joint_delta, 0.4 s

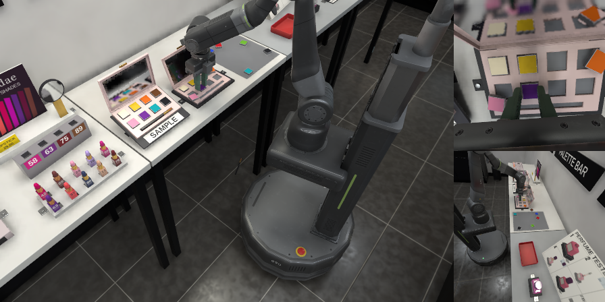R joints -15 25 96 2 57 28, 485 54 890, 2 3 -100, -24 -97 -4, 25. Torso joints 353. Camera -49 921 1708, 28 -58 -77, -89 -45 1

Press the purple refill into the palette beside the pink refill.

R500501501500497500499
